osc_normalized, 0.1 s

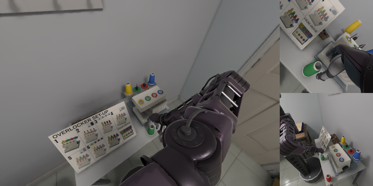R 252 -326 143, 0 1 -100, 100 -2 0, 43, tips 12 1 104, 13 77 106, 5 37 62, -8 34 55, -18 33 50. Base. Head -45 46. Camera 106 -60 752, 49 -49 -72, -71 -71 0

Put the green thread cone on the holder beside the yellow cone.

[-0.001, -0.002, -0.019, -0.004, 0.014, 0.044, -0.07, 0.000, 0.000, 0.000, 0.000, 0.000, 0.000, 0.000, 0.000, 0.000, 0.000, 0.000, 0.000, 0.000, 0.000, 0.000, 0.000, 0.000, 0.000, 0.000, 0.000]
